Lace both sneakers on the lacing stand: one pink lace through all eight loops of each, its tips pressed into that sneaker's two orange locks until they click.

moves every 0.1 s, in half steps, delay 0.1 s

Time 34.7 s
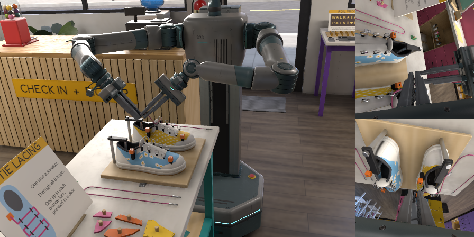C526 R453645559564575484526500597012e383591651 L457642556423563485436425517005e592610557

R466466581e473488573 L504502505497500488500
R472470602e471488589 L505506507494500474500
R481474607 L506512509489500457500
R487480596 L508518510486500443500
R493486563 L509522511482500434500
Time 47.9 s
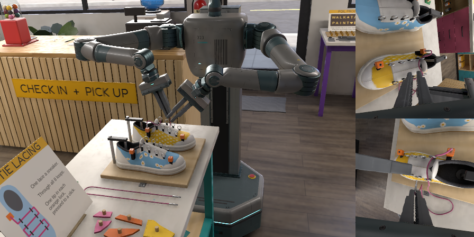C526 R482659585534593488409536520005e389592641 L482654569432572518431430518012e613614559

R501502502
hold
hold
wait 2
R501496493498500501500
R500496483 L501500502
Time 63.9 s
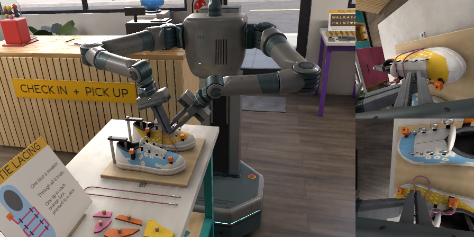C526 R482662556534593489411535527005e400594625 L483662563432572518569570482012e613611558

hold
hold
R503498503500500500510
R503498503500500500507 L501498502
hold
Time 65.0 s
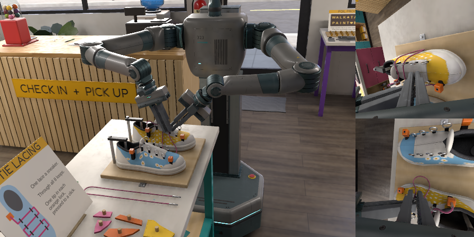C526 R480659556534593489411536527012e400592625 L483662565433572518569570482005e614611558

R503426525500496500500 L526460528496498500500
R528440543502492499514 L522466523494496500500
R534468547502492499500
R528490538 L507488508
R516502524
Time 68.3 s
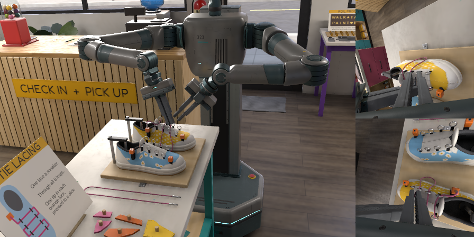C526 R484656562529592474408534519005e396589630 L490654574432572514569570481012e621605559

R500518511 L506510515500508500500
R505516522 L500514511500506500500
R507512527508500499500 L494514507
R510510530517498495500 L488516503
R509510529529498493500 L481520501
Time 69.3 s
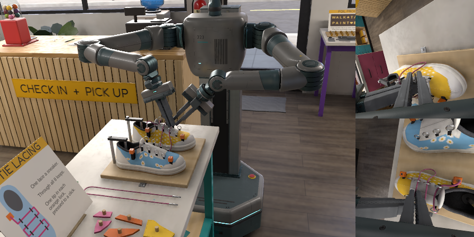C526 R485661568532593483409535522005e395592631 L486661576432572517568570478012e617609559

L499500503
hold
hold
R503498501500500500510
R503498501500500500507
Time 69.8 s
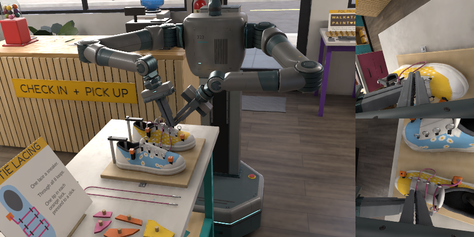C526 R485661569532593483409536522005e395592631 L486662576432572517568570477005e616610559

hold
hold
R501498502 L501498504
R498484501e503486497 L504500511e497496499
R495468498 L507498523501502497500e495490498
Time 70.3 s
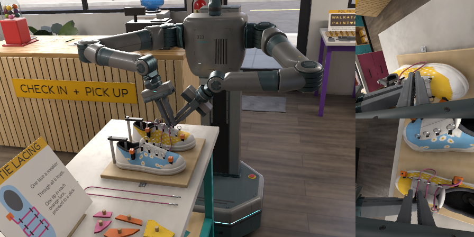C526 R485661569533593483409536522012e395592631 L485662576432572517568570477005e616610559

R489452500 L510492530507506484500
R482444503502500499500 L515478537514510471500
R469438508503498497500 L524448542520518458500
R456430513504498494500 L533414545523528450500
R441432519506498489500 L544374545525536449500
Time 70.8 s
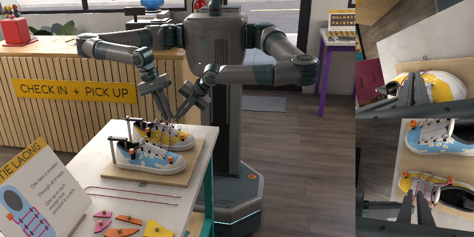C526 R481651569533593484409536522012e394587633 L488658582445580526577560478005e611603557

R436436528507498486500 L552346544526542451500
R449452540507498486500 L558330541525546455500
R476468553506498489500 L559328539522550459500
R511488565e479498539 L554346532513556469500
R535502570 L545376525503564480500
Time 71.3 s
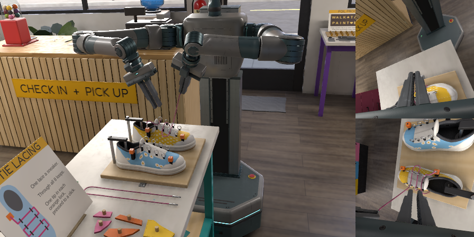C526 R471641576541590489412543522012e387585645 L498628589484585549584538461005e595582557

R547508567 L530432510484578502500
R543510558 L514484497467592524500
R530506537 L500530485451606545500
L492554480443616557500
L488564477439620563500
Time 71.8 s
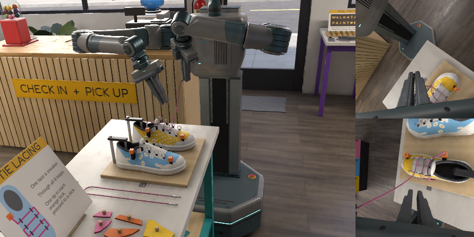C526 R478643587542590489413543523012e385585648 L502620590502593536543532415005e584574559

L488566475440620565500
L487566473442618564500e572570486
L486564471443620562500
L485562467445620557500
R504498500500500500516 L486560465447620550500
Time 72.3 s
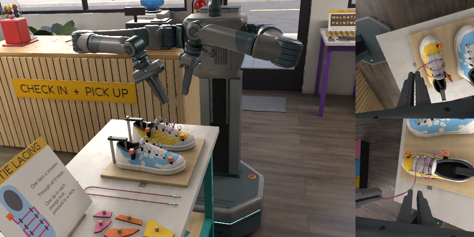C526 R479643587542590489413543522012e385585648 L499634584474596504456492411005e593585557

R514502497 L487558462448616542500
R526506494 L488556460449612540500
R540512488 L488556460452606537500e577582514
R555518480 L487556462453600534500
R562520477e534502439 L487556467458590530500
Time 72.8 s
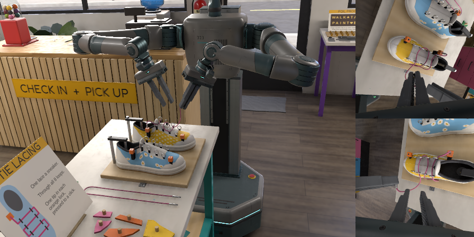C526 R483644586542590489413543522028e386586646 L495646576449586504416451476005e610604557

R560520478e534504441 L485550478467568524500
R549514482e527500455 L487540488476546516500
R533508491 L490524497
hold
hold
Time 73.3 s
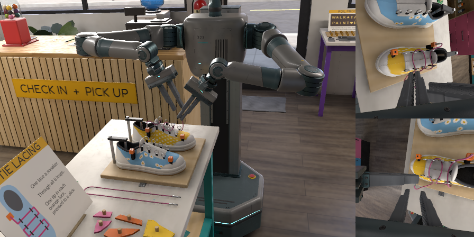C526 R492648582542590490413543523028e393586635 L493655572440579510423439519005e617615560

R503498501
hold
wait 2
R507514495499500498486
R511530489
R514538488
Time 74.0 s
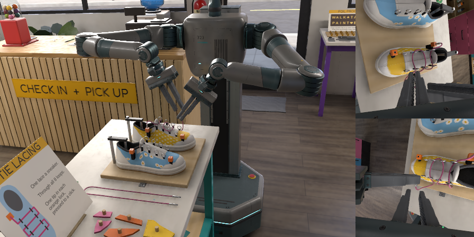C526 R493649581542590489413544522014e393586634 L493655572440579510423439519005e617615560

R513534490
R511522496
R506512500
hold
hold
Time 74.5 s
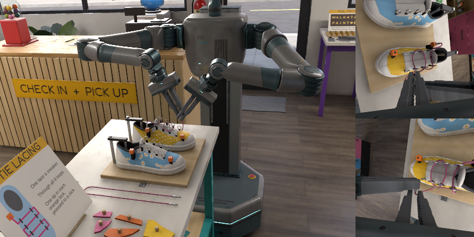C526 R495655579543590489413544522014e394590632 L493655572440580510423439519005e616615560

R503500501
R503500501500502500486
hold
R501498502
hold
L501498502500500500510
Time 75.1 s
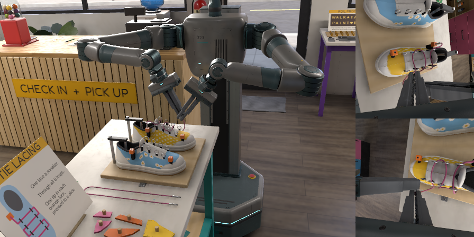C526 R495655579543590489413544523005e395590632 L493655572440580510423440519005e616615560

L503498501500502500507
hold
hold
L502496499
L504490490
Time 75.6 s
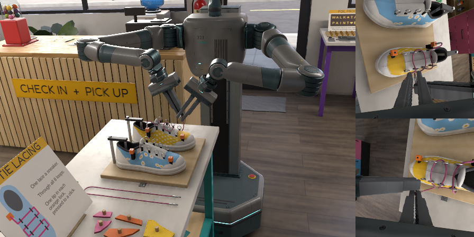C526 R495655579543590489413544523005e394590632 L493655572440580511423440520012e616615560

R501500504 L507486480
R503508507500498500500 L511490474
R503518514498498501500 L516502474502504499500
R502534516496494501500 L516516476504504499500
R500546517493492503500 L513526480506506498500
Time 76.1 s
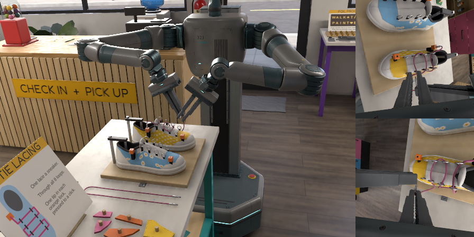C526 R495656580543590489413544523005e394591632 L494654568441580511423440520012e618614560

R498550512493490503500 L506528487
R498544505492490501500 L498526494504504499500
R498528501494492500500e497514503
L497508503
hold
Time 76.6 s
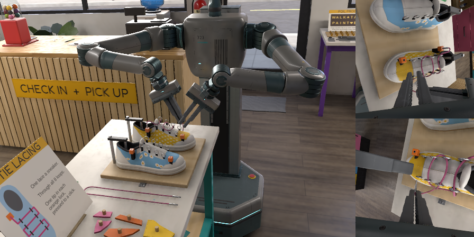C526 R495665582542590488411544515005e393596633 L495659565442580516423440521012e618617560

hold
hold
R499498492496502501500
R496496480494504502500 L501500502
R494496470 L494508502
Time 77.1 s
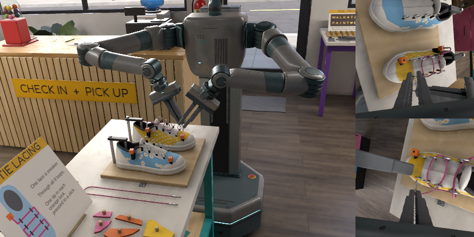C526 R495666581542590486411544514005e393596633 L495659566442580516423440521012e618617561

R495494465496502501500 L487516505501498502500
R495496467 L483522507
R497496475 L481524507
R498498486 L487520510
L491512510
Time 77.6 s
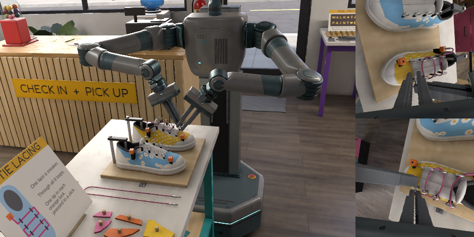C526 R493665575541590484411543514005e395596632 L492663566441580516423439520012e616619561

R500498500
L500500504
hold
L501500502498500501488
hold
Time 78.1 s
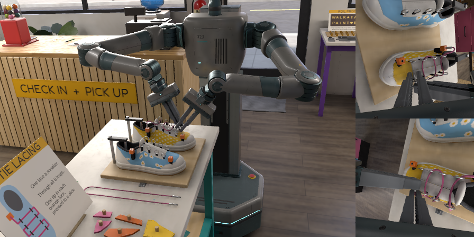C526 R493665574541590484411543514005e395596631 L491664567441579516423439520012e615620561

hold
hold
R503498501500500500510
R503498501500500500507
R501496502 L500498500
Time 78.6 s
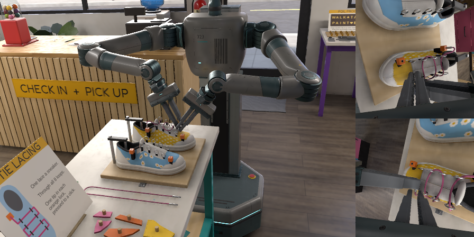C526 R493665574541590484411543514015e395596631 L491665567441579515423439520005e615621561

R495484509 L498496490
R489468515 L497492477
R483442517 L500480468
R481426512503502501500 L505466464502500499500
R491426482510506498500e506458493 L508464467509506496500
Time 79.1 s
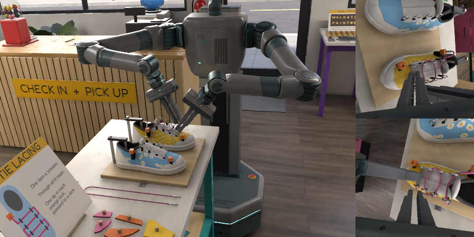C526 R491660576541590484411543514012e393594633 L491663563441579515423439520006e615620561

R502440452517512495514 L507468474516512496500
R509468442516510496500 L505480485514512497500
R507490452 L503488492
R505500474
R501502491500502500500
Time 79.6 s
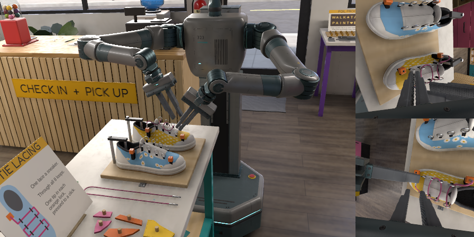C526 R491651568542590489413543523026e396588629 L492659559444579524423439520005e612617560

R502500499
hold
hold
hold
L501498502
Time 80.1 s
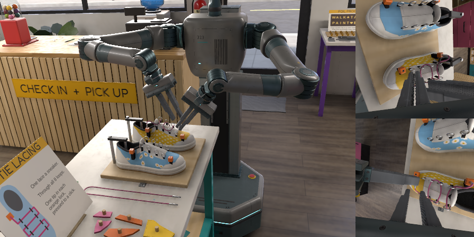C526 R491652567542590489413543523026e397588629 L492658559444579524423439520005e612617559

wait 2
R509514501500500500488
R517528500
R520536496
R517532495
R512522497
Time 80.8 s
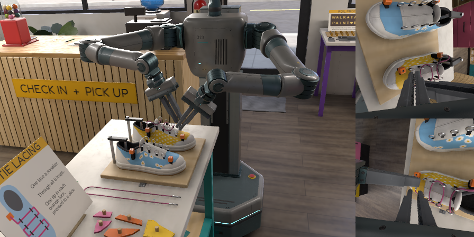C526 R493656566542590489413544523014e398590627 L492658559444579524423439520005e612617559

R506512500
hold
R503502501499500498486
hold
hold
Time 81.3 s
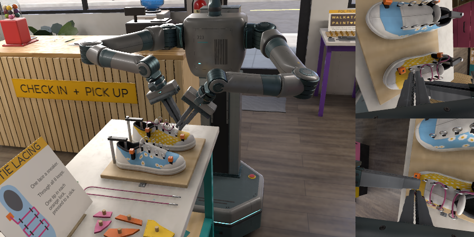C526 R494658566543590489413544523005e399592626 L492658559444579524423439520005e612617559

R501498502
L501496502500500500510
L501496502500500500507
hold
L501498502
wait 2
R501498502503498501500 L502498499
R495498509513498499500 L502494488
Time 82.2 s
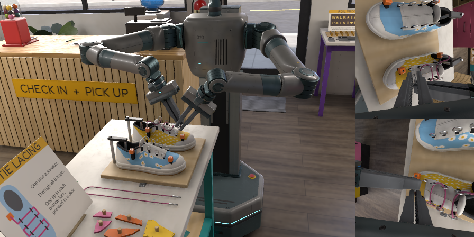C526 R494658566543590489413544523005e399593626 L492658559444579524423440520012e612617559

R488498513526496496500 L501490476
R485504517536494492500 L501490470498496501500
R485508517539494491500 L500492472498492501500
R490512513531496492500e518520480 L501498476496488500500
R495516509520498496500e515512483 L499502481494488500500
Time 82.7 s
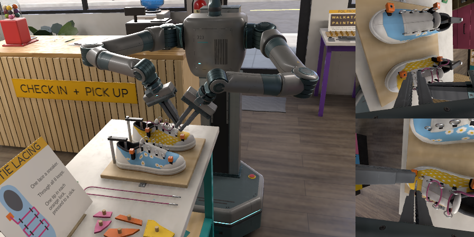C526 R492659568546589505414543528005e400595624 L491657555444579523423440519012e611616559

R497516497510498498500 L497506488494490500500
R496514484503500501500 L494512496496492500500
R494512474492500501500 L493512503496494501500
R493512473480504504500 L490516508498496501500
R494510474470504506500 L487522512
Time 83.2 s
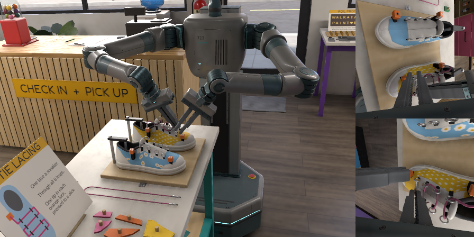C526 R491662566547587513414542531005e403597622 L491659552442580517421440516012e612616559

R495506478464506508500 L482528514
R498502486473504507500 L482526514
L486520512
R501498497 L492510507
L498504505500500500488
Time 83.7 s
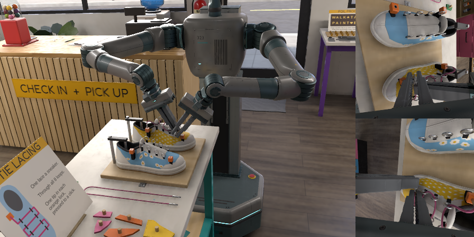C526 R490664562544590496413543525005e400596625 L487664554442580516421440515012e609619560

hold
hold
hold
R503498501498500501510
R503498501498500501507
hold
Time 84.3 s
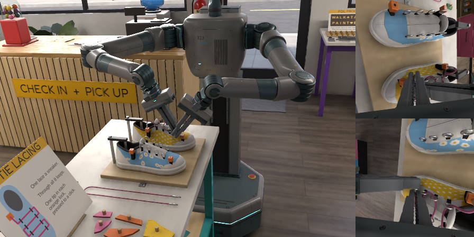C526 R490664562544590495413544525006e400596625 L487665554442580516421440515005e609620560

hold
R497498503
R496484506500500500500 L496500491
R493468509500500500503 L494500481
R489456511 L491492473498496501500
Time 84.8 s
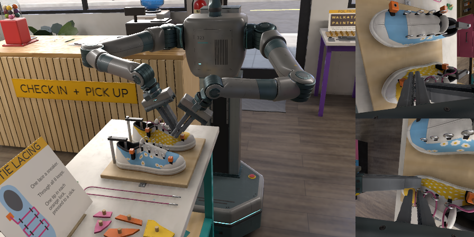C526 R490663562544590495413544525012e400596625 L487665554442580516421440515005e609620560

R487454510 L494480468498488501500
R481448506497502497500 L492454464498474501500e497464493
R477442501491506493500 L493428462500456500500e503448490
R475438493480512487500 L497406465504438500500
R479438485468518480500 L502400473511426500500
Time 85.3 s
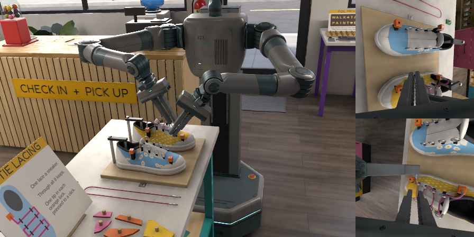C526 R486653563546588491415546525014e396591629 L485658546440580507420440503005e608615559

R483440474459522473500e448514579 L512420487529420497500
R487444468456524470500e450524580 L523452499548418496500
R494454464456522470500e461528570 L535486512570418498500
R502464462462520474500 L544510519584420499500
R514478460470516480500 L550522523591422500500
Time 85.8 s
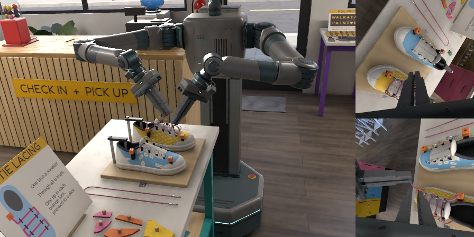C526 R483642557557573461429567521014e387594644 L488646545443582497433451444005e609606557

R523494456480510487500 L551526525589426501500
R531508453 L544524523578436501500
R533518454 L536520520565448500500
R532518461 L523512514541466501500
R524516469 L512504508522482500500
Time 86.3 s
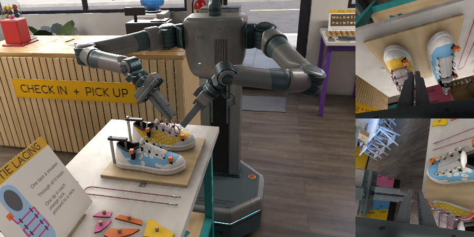C526 R487643547559563450435574517014e387598643 L497651549440579515470495405005e618614560

R517510483
hold
hold
hold
R513506506499502498500
R523514510
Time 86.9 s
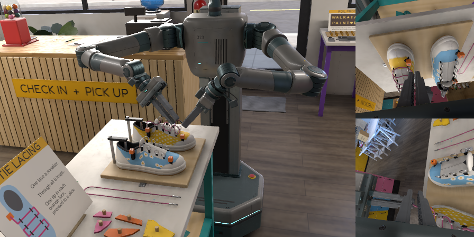C526 R490645544559563450435574517014e390600639 L498651549439578516475500403005e619616560

R527518519
R525514524
R519508525
R512504519
hold
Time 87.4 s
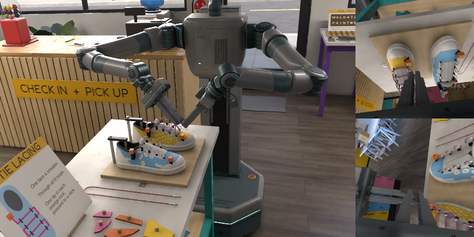C526 R494648547559563449436575517014e390602638 L498651549439578516475500403005e619616560

R503500507500500500486
R501498504
hold
hold
L503498501500500500510
L503498501500500500507
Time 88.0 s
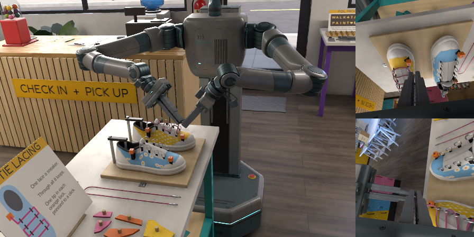C526 R494648548559563449436575517005e390602639 L498651550439578516474500403005e619616560

hold
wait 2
L509492501
L521488498
L537484496
R503498503501500502500 L553486492
